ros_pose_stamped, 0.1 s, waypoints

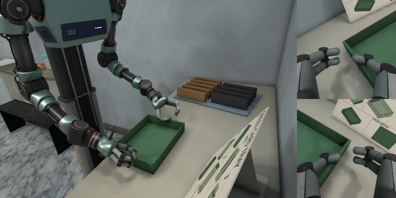R 480 -154 62, 82 38 -43, 54 -78 33, 24, tips 0 -20 128, 12 21 131, -12 21 131. L 447 164 62, 88 -20 -42, -36 -87 -33, 24, tips 0 20 128, 12 -21 131, -12 -21 131. Base. Camera 876 -508 547, -59 68 -43, 78 62 -9
right_pose: {position: {x: 0.4800, y: -0.1544, z: 0.0621}, orientation: {x: -0.777, y: -0.333, z: -0.534, w: 0.017}}
right_gripper: {position: 0.0239}
right_thumb: {thumb_x: 0.0000, thumb_y: -0.0202, thumb_z: 0.1279}
right_index: {index_x: 0.0115, index_y: 0.0207, index_z: 0.1305}
right_middle: {middle_x: -0.0115, middle_y: 0.0209, middle_z: 0.1307}
left_pose: {position: {x: 0.4474, y: 0.1644, z: 0.0616}, orientation: {x: -0.806, y: 0.249, z: -0.535, w: 0.040}}
left_gripper: {position: 0.0242}
left_thumb: {thumb_x: 0.0000, thumb_y: 0.0203, thumb_z: 0.1281}
left_index: {index_x: 0.0115, index_y: -0.0210, index_z: 0.1307}
left_middle: {middle_x: -0.0115, middle_y: -0.0210, middle_z: 0.1307}
base: {forward: 0.0000, left: 0.0000, turn_left: 0.000}

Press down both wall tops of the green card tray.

right_pose: {position: {x: 0.4746, y: -0.1566, z: 0.0448}, orientation: {x: -0.779, y: -0.339, z: -0.527, w: 0.015}}
right_gripper: {position: 0.0259}
right_thumb: {thumb_x: 0.0000, thumb_y: -0.0226, thumb_z: 0.1295}
right_index: {index_x: 0.0115, index_y: 0.0210, index_z: 0.1306}
right_middle: {middle_x: -0.0115, middle_y: 0.0212, middle_z: 0.1308}
left_pose: {position: {x: 0.4422, y: 0.1649, z: 0.0470}, orientation: {x: -0.809, y: 0.255, z: -0.528, w: 0.042}}
left_gripper: {position: 0.0254}
left_thumb: {thumb_x: 0.0000, thumb_y: 0.0221, thumb_z: 0.1294}
left_index: {index_x: 0.0115, index_y: -0.0213, index_z: 0.1309}
left_middle: {middle_x: -0.0115, middle_y: -0.0213, middle_z: 0.1308}
base: {forward: 0.0002, left: 0.0000, turn_left: 0.000}
